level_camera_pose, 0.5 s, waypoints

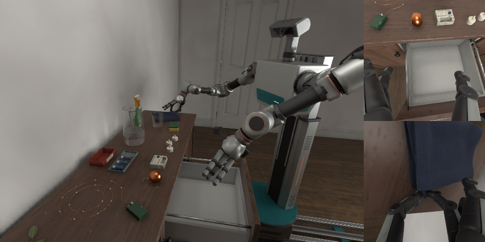R -58 520 1494, -47 87 -16, -82 -50 -28, 0, tips 0 -9 146, 23 83 143, 0 8 148, -23 86 142. L 129 427 637, -54 82 19, 33 0 94, 126, tips 0 75 145, 23 -103 129, 0 -74 147, -23 -102 129. Base. Camera 1343, 1 37 93, 100 -2 0
R485630624453587484418450472000t500500500i500500500m500500500r500500500 L532607409446582519533500594126t500500500i500500500m500500500r500500500 B500500500

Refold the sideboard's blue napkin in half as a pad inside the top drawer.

R486619623453587482423451459000t500533478i500495502m500453462r500504497 L532607409446582519533500594095t500482500m500522500
